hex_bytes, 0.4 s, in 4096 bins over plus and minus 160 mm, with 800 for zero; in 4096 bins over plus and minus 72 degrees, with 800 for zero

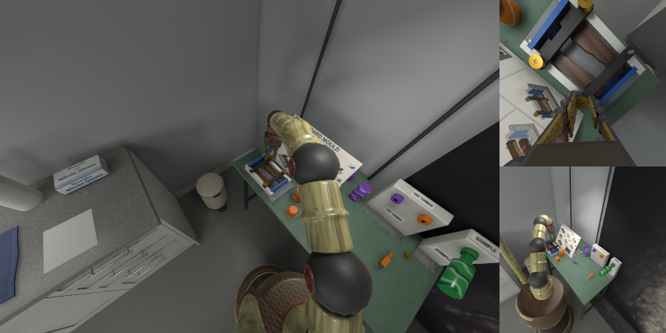R 122 789 589, 1 100 0, -99 1 13, 25. Base. Camera 877, 0 84 55, 100 0 0

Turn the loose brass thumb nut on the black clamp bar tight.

7FE808804800806AC6FFF800800800
